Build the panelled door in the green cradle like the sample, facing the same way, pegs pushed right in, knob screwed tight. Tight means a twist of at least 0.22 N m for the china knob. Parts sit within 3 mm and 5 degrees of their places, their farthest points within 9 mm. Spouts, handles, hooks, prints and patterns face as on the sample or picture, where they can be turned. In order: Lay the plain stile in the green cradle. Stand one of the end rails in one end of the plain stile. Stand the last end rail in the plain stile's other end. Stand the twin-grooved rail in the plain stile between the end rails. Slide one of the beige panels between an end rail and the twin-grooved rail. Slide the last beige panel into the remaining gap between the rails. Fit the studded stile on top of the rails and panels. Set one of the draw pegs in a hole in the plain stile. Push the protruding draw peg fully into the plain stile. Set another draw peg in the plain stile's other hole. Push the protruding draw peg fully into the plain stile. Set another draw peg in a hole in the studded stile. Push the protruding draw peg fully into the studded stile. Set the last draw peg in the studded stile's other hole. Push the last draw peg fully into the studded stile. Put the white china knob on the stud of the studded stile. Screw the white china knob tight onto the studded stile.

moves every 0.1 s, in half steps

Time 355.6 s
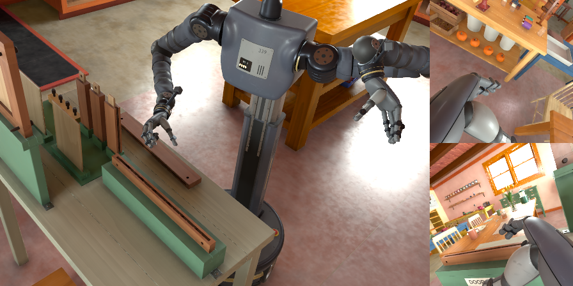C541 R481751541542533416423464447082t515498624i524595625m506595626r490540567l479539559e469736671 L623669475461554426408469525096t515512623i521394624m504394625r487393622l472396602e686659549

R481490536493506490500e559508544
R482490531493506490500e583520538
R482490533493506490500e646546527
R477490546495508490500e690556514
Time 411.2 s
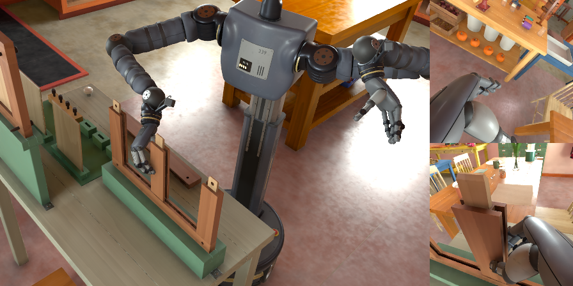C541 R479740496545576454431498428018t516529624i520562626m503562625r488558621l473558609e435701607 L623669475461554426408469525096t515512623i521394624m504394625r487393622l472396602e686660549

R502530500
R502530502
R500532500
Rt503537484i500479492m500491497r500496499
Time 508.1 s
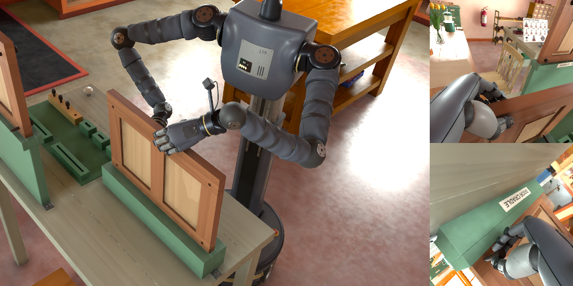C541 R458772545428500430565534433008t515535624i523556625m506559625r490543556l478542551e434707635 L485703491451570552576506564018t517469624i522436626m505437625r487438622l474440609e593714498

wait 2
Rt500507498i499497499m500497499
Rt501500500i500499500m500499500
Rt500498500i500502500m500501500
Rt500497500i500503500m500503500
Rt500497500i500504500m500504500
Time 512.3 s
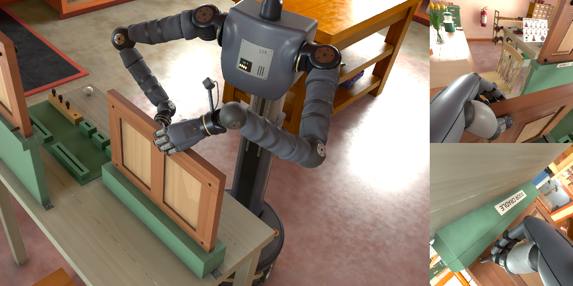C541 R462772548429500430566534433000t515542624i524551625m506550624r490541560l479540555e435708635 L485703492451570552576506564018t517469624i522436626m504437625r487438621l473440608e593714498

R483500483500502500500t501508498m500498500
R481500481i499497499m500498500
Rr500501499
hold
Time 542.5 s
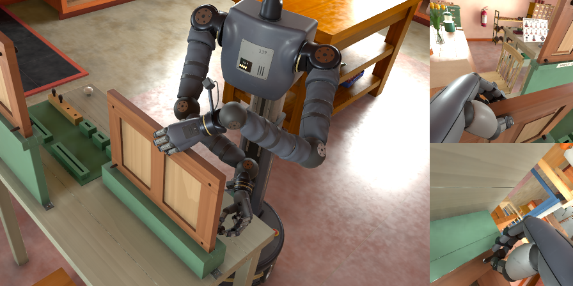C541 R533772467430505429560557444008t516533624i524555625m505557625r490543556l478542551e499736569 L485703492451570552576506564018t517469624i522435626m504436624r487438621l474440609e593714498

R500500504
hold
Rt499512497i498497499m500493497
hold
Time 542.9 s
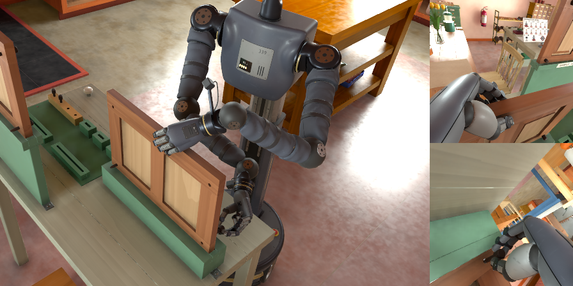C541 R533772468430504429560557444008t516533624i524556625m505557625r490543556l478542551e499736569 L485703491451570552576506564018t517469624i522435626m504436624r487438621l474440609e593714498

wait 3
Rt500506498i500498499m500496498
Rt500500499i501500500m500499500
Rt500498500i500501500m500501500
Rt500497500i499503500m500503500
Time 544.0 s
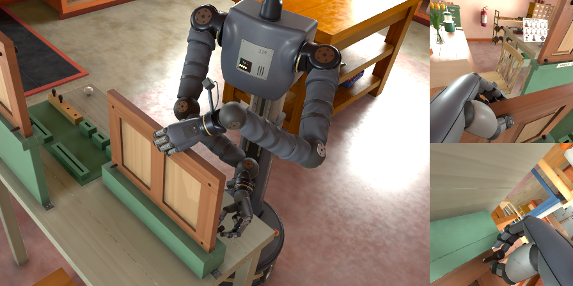C541 R534772468430504429560557444021t516528624i524563625m505564626r490542557l478541551e499736569 L485703491451570552576506564018t517469624i522435626m504436624r487438621l474440609e593714498

Rr500499504l501498504
Rr500500503l501499504
R500500502r500500502l501500504
R502500502r500500502
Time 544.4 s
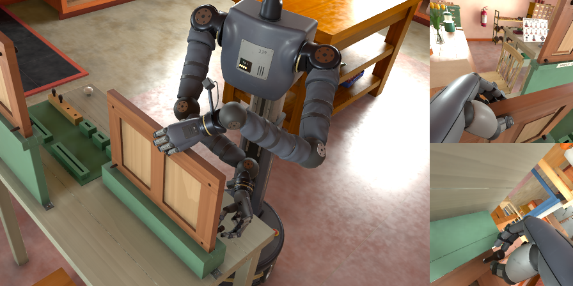C541 R534772468430504429560557444023t515528624i524566625m506566626r490540563l479539558e499736569 L485703491451570552576506564018t517469624i522435626m504436624r487438621l474440609e593714498

R507500508498502502500r500500502l500500502
R515502513496502504500r500500502
R519502517496502504500r500500502
R519500517e510502499
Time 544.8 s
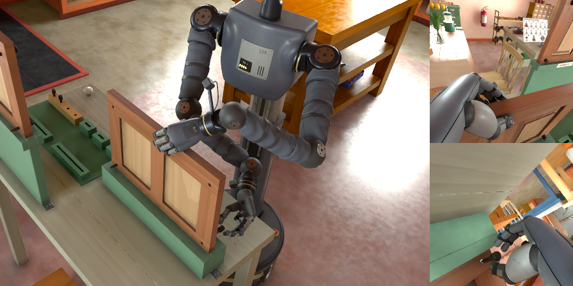C541 R536772470429502430558557443023t515528624i524566625m506566626r490540565l479539560e501737570 L485703491451570552576506564018t517469624i522435626m504436624r487438621l474440609e593714498

R513500511498502502500
R504500504
hold
hold
Rt500505500i500495500m500494500
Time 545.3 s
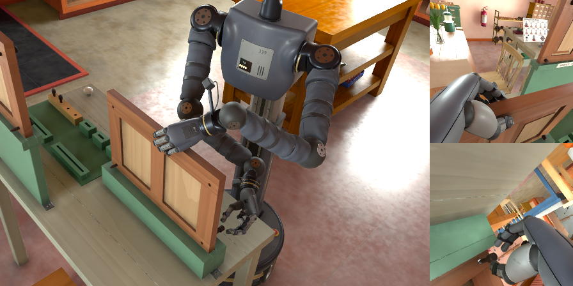C541 R538772472428500430557558441023t515528624i524566625m506566626r490540566l479539560e502737570 L485703491451570552576506564018t517469624i522435626m504436624r487438621l474440609e593714498

hold
Rt500505500i500495500m500494500
Rt500504500i500495500m500494500
Rt500504500i500495500m500494500
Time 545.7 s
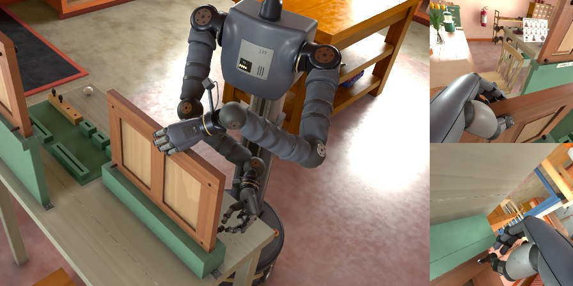C541 R538772472428500430557558441011t515533624i524560626m506558626r490540566l479539560e502737570 L485703491451570552576506564018t517469624i522435626m504436624r487438621l474440609e593714498

Rt500504500i500494500m500494500
Rt500504500i500494500m500495500
Rt500504500i500494500
Rt500504500m500498499
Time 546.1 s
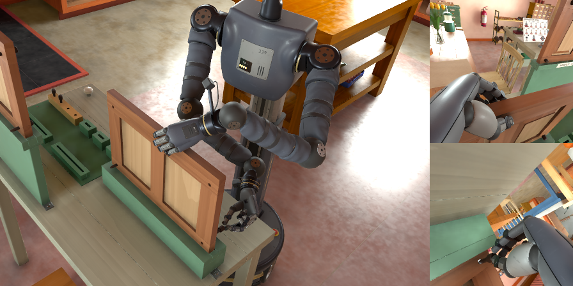C541 R538772472428500430557558441000t515538624i524553626m506551626r490540566l479539560e502737570 L485703491451570552576506564018t517469624i522435626m504436624r487438621l474440609e593714498

Rt500505500
Rt500502499i499498499m500498499
Rt500506498i499496499m499496499r500500499l500500498
Rt500505498i499497499m499497499r500500497l501500497
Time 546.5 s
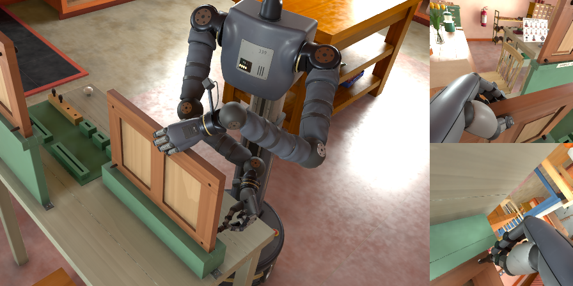C541 R538772472428500430557558441000t515541624i524550626m506550625r490540566l479539559e502737570 L485703491451570552576506564018t517469624i522435626m504436624r487438621l474440609e593714498

Rt500504499m500498499
R498498500504500496500i499498499r500500497l501501498
R496496498507500491500r500501498l500501498
R494494496511500487500r500501498
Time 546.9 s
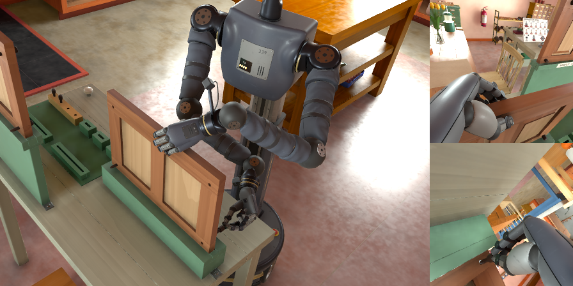C541 R537772472428505431559557443000t515541624i523550625m507550625r490541562l479540556e502737570 L485703491451570552576506564018t517469624i522435626m504436624r487438621l474440609e593714498

R492494495513498487500
R489494491509498489500
R487498489
R483502485502502500500t501506498i499496499m500497500
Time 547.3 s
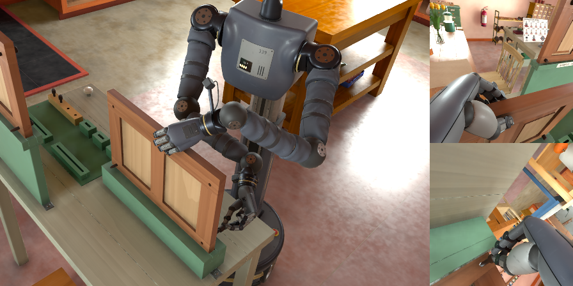C541 R537771471430514430564556447000t515541624i523550625m506549624r490541561l479540555e499736569 L485703492451570552576506564018t517469624i522435626m504436624r487438621l474440609e593714498

R479504484i499495498m499496499
R479502484t501507498r500501499l500500499
R477504486
Rm500497499
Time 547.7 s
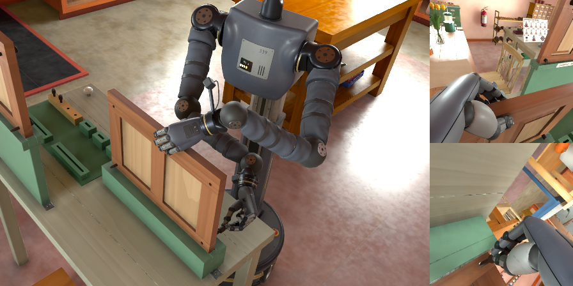C541 R537771470430514430563557448000t515541624i523549625m506548624r490542560l478540554e500735568 L485703492451570552576506564018t517469624i522435626m504436624r487438621l474440609e593714498

hold
hold
hold
R477506488t501509497i499495499m500497500r500500498l500501499
R471506484
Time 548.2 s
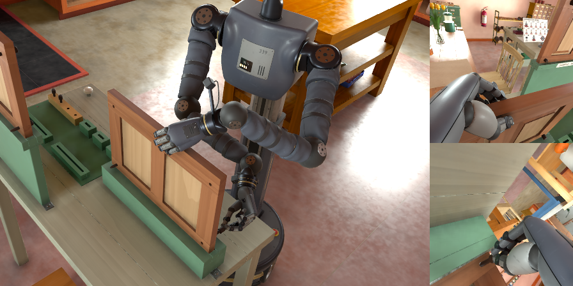C541 R537771469430514430564557448000t515541624i524549625m506547624r490542560l478540554e500735568 L485703492451570552576506564018t517469624i522435626m504436624r487438621l474440609e593714498

R464508481t501511496i498494498m500496499r500501497l500501498
R456510477
R454510475
R454510475
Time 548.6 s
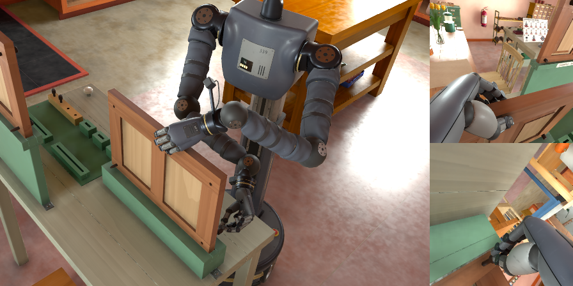C541 R535771468430514430564557448000t515540624i523548625m506546623r490543557l478541552e499735568 L485703492451570552576506564018t517469624i522435626m504436624r487438621l474439609e593714498

R454510475r499500499l500501499
R456510477
R462508479
hold
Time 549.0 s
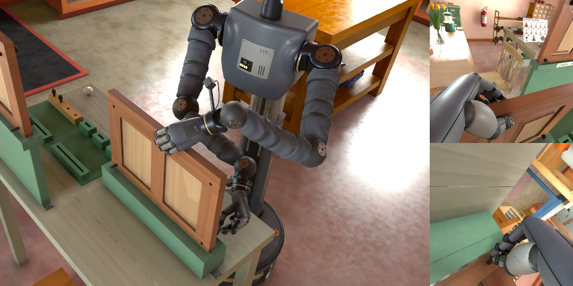C541 R531772466430514430563557448000t516540624i523548625m506545623r489543556l478542551e498735568 L485703492451570552576506564018t517469624i522435626m504436624r487438621l474440609e593714498

hold
hold
hold
hold
R473504482
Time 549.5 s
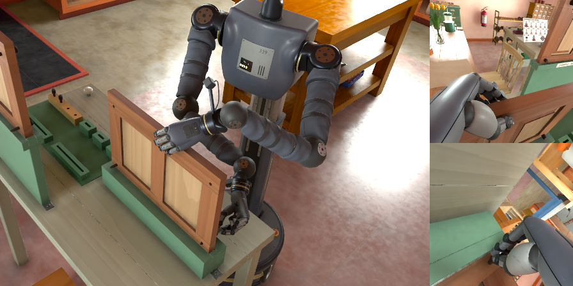C541 R531772466430514430563557447000t516540624i523548625m506545623r489543556l478542551e498735568 L485703492451570552576506564018t517469624i522435626m504436624r487438621l474440609e593714498

R468502478
R466502477
R464504475
R466504477r500501499
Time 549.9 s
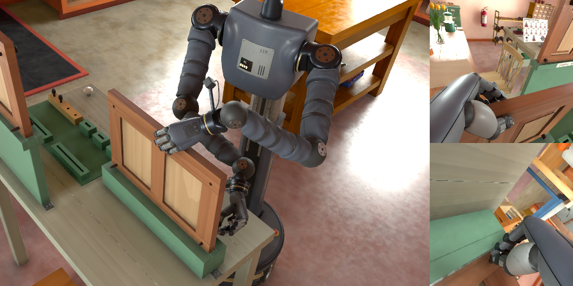C541 R530772465430514430564557447000t516541624i523548625m506544623r489543556l478542551e498734568 L485703492451570552576506564018t517469624i522435626m504436624r487438621l473440609e593714498

hold
hold
hold
hold
hold
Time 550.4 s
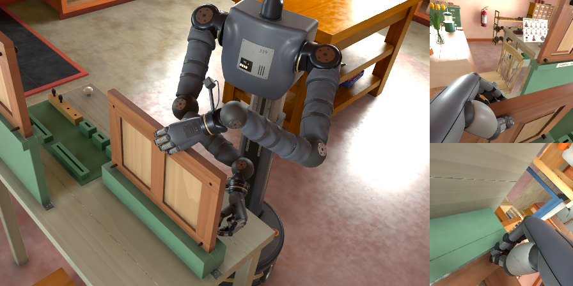C541 R529772464430514430563557447000t516541624i523548625m506544623r490543556l478542551e497734568 L485703492451570552576506564018t517469624i522435626m504436624r487438621l473440609e593714498

R473504482
R468504478
R464504475
R462506471
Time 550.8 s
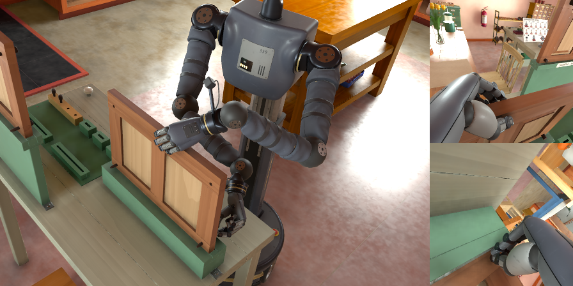C541 R528772463430514430563557447000t516541624i523548625m506544623r490543556l478542551e497733567 L485703492451570552576506564018t517469624i522435626m504436624r487438621l473440609e593714498

R462506473
R464506475
hold
R464506475
hold
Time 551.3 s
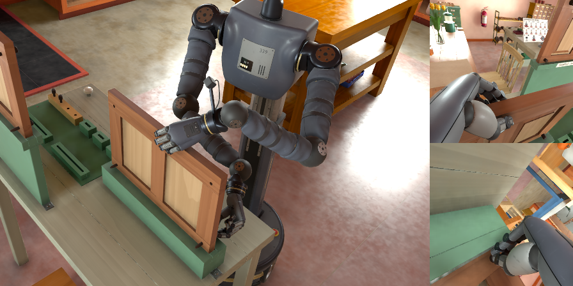C541 R528772462430514430564556447000t516541624i524549625m506544623r490543556l478542551e498733567 L485703493451570551576506564018t516469624i522435626m504436624r487438621l473439609e593714498

hold
R468506480
R475506484
R483506491
R492504499
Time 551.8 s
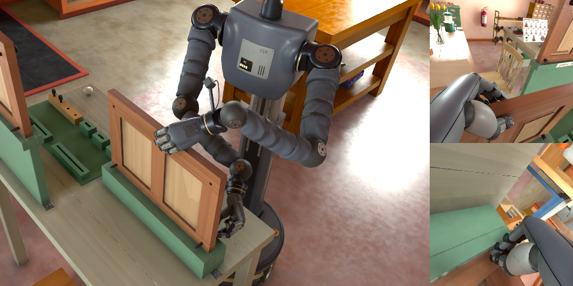C541 R527772462430514430563557447000t516541624i524549625m506544623r490543556l478542551e498733567 L485703492451570552576506564018t517469624i522435626m504436624r487438621l473440609e593714498

R500504504 Lt503468485l500502500
R509502509t500509497i499496498m500501500
R513500513i499497498m500501500
R513498513t500508498i499498499m500501500r500500501
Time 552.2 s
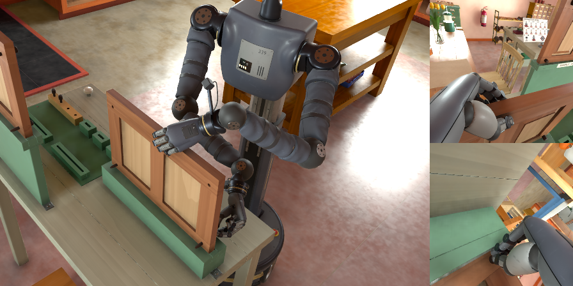C541 R528772464429514431563557447000t516541624i524548625m506545623r490543556l478542551e498734568 L484703491451570552576506564018t517469624i522435626m504436624r487438621l473440609e593714498

R508498505t500509497i499498499r500499501l501499501 L500504500
R502500502 L498504500
Rt500508497i499498499r500499501
Rr500500501
R498500500t500509497
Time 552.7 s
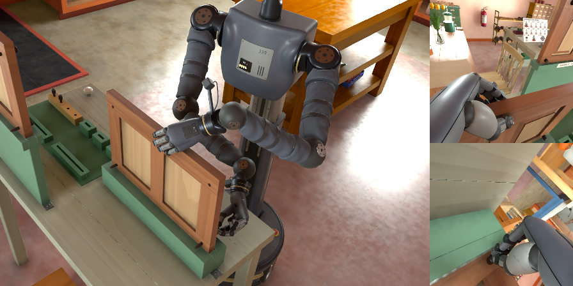C541 R530772465429514431563557447000t516541624i523548625m506546623r490542558l478541552e498734568 L485703491451570552576506564018t517469624i522435626m504436624r487438621l473440609e593714498

Rt500506498i500499499m500501500r500501499l500501499
Rt499503499i500501500m500503501r500500501l500500501
Rr500499502l501499502
Ri501503501r500500502l501500501
R495498510500502498500t499500499i501504501m500505502r500500502l501500502
R488492525500506496500t499491500i502512502m500514502r500498503l500500502e477504510
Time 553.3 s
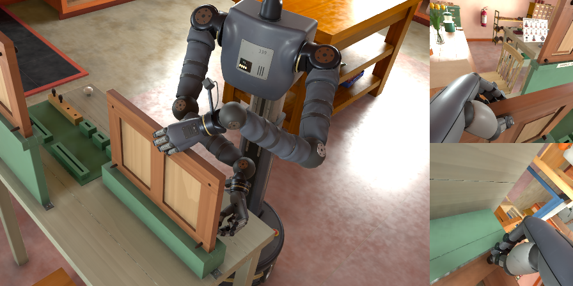C541 R530772466429514431563557447000t515541624i524550625m506548624r490542559l479541554e498735568 L485703491451570552576506564018t517469624i522435626m504436624r487438621l473440609e593714498

R477486546501510492500t499482500i501520501m500517501r500499504l501498505e459504517
R471480562501514488500t500482500i501521500m500519500r500501504e441498519
R462478577501518486500i500515499r500501503e436502527
R454476584501520484500t500495500i500507498r500500502l500500502 Lt502468486i498518494l500503499
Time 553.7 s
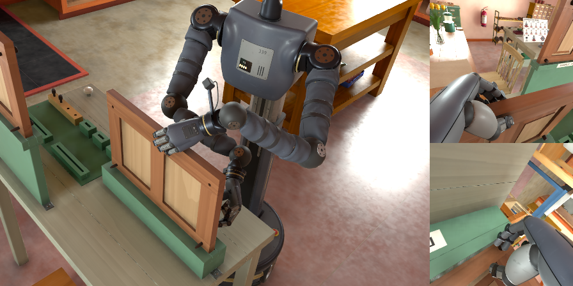C541 R524768478424520438562552441033t515522624i524570626m506570625r490542564l479539558e486735572 L485703491451570552576506564018t517469624i522435626m504436624r487438621l473440609e593714498

R448476586503524484500i500502499
R444474586503526484500t500501500i499500499r500499501
R442474585501526482500
R438474581501528482500
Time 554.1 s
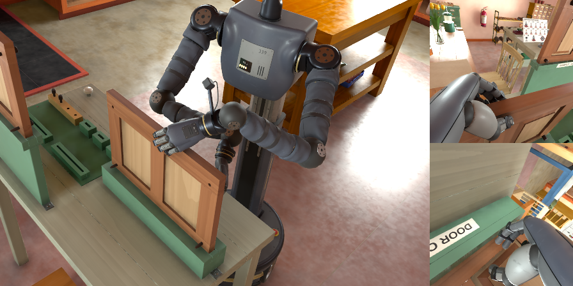C541 R512763497418531451558545432035t515522624i524572625m506572625r490541566l479539560e475739583 L485703491451570552577506564018t517469624i522435626m504437624r487438621l473440609e593714498

R436476579501528484500
R432476575499530484500
R427478574499530482500
R425480572499532482500
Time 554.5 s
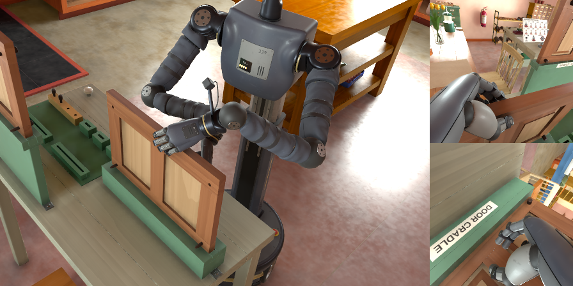C541 R498758514415542468548538421035t515522624i523572625m506572625r490541566l479539560e467741596 L485703491451570552577506564018t517469624i522435626m504437624r487438621l473440609e593714498

R421482570497532482500
R419484566495532482500
R417486565495532482500
R417488563495532482500
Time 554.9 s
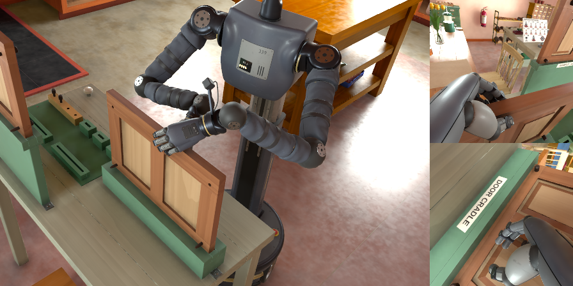C541 R483756527416552484536531412035t515522624i523572625m506572625r490541566l479539560e458740610 L485703491451570552577506564018t517469624i522435626m504437624r487438621l473440609e593714498

R415490563493532483500
R415492563493532483500
R412496561490530481500
R412498561490530481500 Lt501468486l501502499
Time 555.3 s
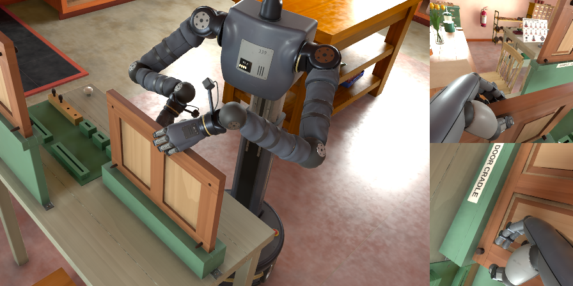C541 R463754543423564501516520403035t515522624i523572625m506572625r490541566l479539560e451736628 L485703491451570552577506564018t517469624i522435626m504437624r487438621l473440609e593714498

R410498561491530483500
R412500561489530483500
R413504563489530483500
R413506565489528481500e475418592
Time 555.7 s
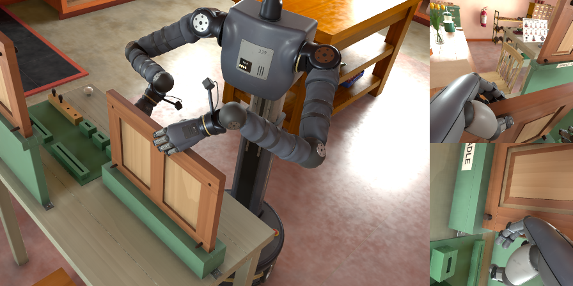C541 R447754555432573510499513401035t515522624i523572625m506572625r490541566l479539560e445725647 L484703491451570552576506564018t517469624i522435626m504436624r487438621l473440608e593714498

R413508565489526481500e477400588
R415508567489526483500e480388580
R415510569489526483500
R415510569487526481500
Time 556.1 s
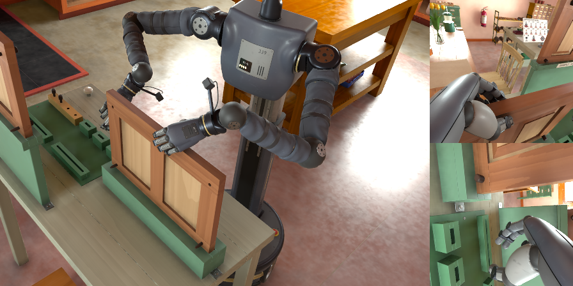C541 R430757569445582516481506402035t515522624i523572625m506572625r490541566l479539560e441701664 L484703492451570552576506564018t517469624i522435626m504436624r487438621l473440608e593714498

R417512569487524483500
R419514568489522483500
R421514570489522481500
R419514572487524481500
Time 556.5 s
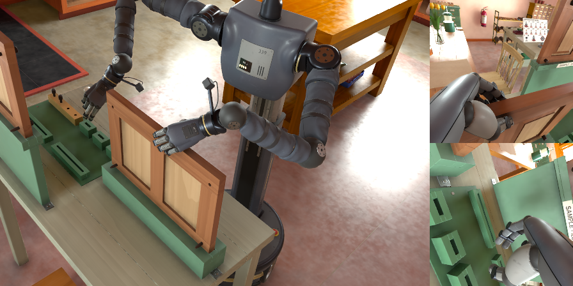C541 R411760586462591516463501407035t515522624i523572625m506572625r490541566l479539560e439668666 L484703491451570552576506564018t517469624i522435626m504436624r487438621l473440608e593714498

R422516576487522483500
R424518578489520483500
R424520578489520483500
R426520576489520483500 Ll501501500
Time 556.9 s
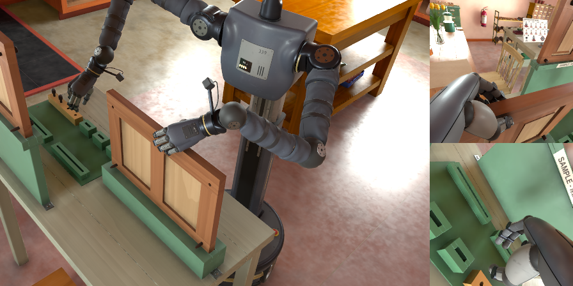C541 R395764602476596512448498414035t515522624i523572625m506572625r490541566l479539560e442660667 L485703492451570552576506564018t517469624i521435626m504436624r487438621l473440608e593714498

R428522578489518485500
R428522580489518485500
R430522580489518485500
R430522580491518485500
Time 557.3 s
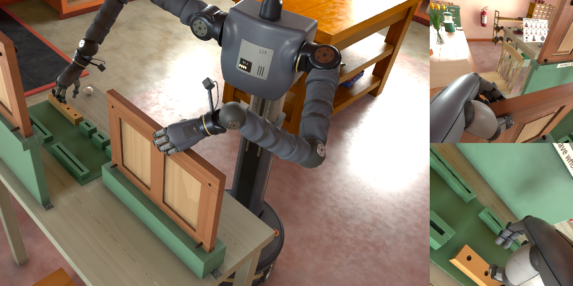C541 R380769619489599506437498422035t515522624i523572625m506572625r490541566l479539560e441661666 L485703492451570552576506564018t517469624i521435626m504436624r487438621l474440609e593714498

R438522575491516485500
R445520566493512486500
R458516551493510492500
R471510534496508494500
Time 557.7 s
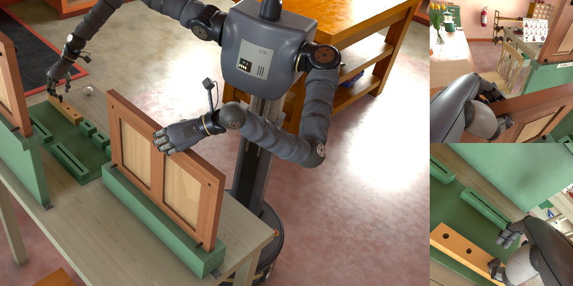C541 R369772632498600502430500428035t515522624i523572625m506572625r490541566l479539560e438668662 L484703491451570552576506564018t517469624i521435626m504436624r487438621l474440609e593714498

R483506517
R492502507
hold
hold
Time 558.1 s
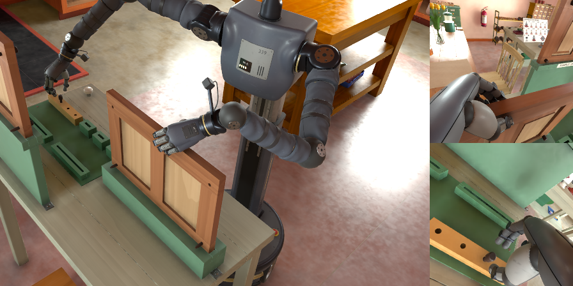C541 R367774635500600500428500430035t515522624i523572625m506572625r490541566l479539560e437670662 L484703491451570552576506564018t517469624i521435626m504436624r487438621l474440609e593714498

hold
R500500500
R500502500t500503500i500497500m500497500
R500508500t501503500i500499500m500498500l500500499 Lt501469487l499501500
R502516500t500502500i500498500m500497500l500499500
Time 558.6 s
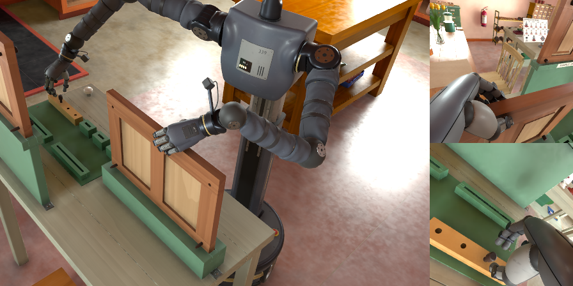C541 R367774635500600500428500430031t515525624i523570625m506570625r490541566l479539559e437671662 L485703491451570552576506564018t517469624i521435626m504436624r487438621l473440609e593714498

R502522500t500502500l500500499
R502526502t501506499i500497499m500497499r500500498l500500498 Ll500502499
R500522502t500501500i500499500m500499500r500499500l501500500
R500514500t500504500i500498500m500497500r500500499l501500500
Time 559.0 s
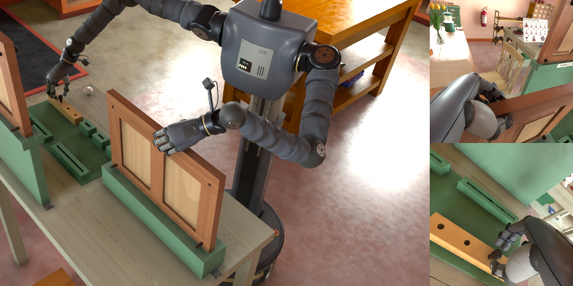C541 R367779636500600500428500430025t515528624i523568625m506568625r490540565l479539559e437675664 L484703492451570552576506564018t517469624i521435626m504437624r487438621l473440608e593714498

R500506500t500497501i500501501m500501501r500500501l500500501 L500504500
Rl500500501
hold
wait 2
Rt500501500i500499500m500499500
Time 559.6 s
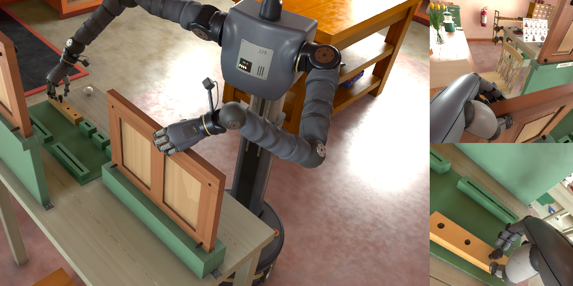C541 R367779636500600500428500430028t515526624i523569626m506568626r490540566l479539560e438676664 L485703492451570552576506564018t517469624i521435626m504437624r487438621l473440608e593714498

Rt500505500i500494500m500495500
hold
Rt500505500i500494500m500494500
Rt500504500i500494500m500494500
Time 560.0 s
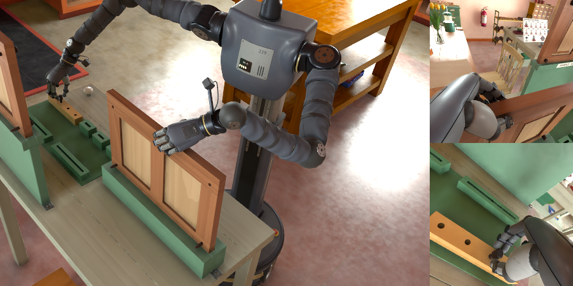C541 R367779635500600500428500430018t515530624i523563626m506563626r490540566l479539560e438676664 L485703492451570552576506564018t517469624i521435626m504437624r487438621l473440608e593714498

Rt500504500i500494500m500494500 Ll501502500
Rt499504500i500494500m500494500
Rt500501499i500498499m500499499
Rt500506498i499497498m500497498l500500499
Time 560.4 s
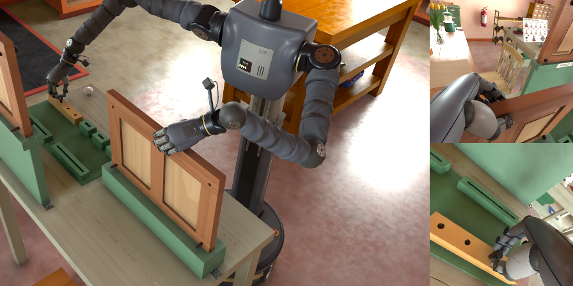C541 R367779635500600500428500430011t515532625i524558626m506558626r490540566l479539560e438676664 L485703492451570552576506564018t517469624i521435626m504437624r487438621l473440609e593714498

R500502500t501512496i499496498m500496497r500500497l500500498
Rt501514496i499494498m500494497l501500497
Rr500500497
Rr500500497l501501497
